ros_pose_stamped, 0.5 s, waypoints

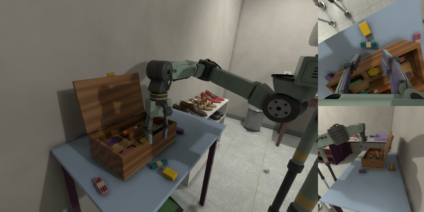R 577 310 141, -2 3 -100, 43 90 2, 56. Base. Camera 263 697 456, 58 -73 -36, -77 -63 3
pose: {position: {x: 0.5771, y: 0.3104, z: 0.1407}, orientation: {x: -0.221, y: -0.975, z: -0.015, w: 0.013}}
gripper: {position: 0.0560}
base: {forward: 0.0000, left: 0.0000, turn_left: 0.000}

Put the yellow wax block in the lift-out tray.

pose: {position: {x: 0.4985, y: 0.3254, z: 0.0857}, orientation: {x: 0.015, y: -1.000, z: -0.003, w: 0.002}}
base: {forward: 0.0001, left: 0.0001, turn_left: 0.000}
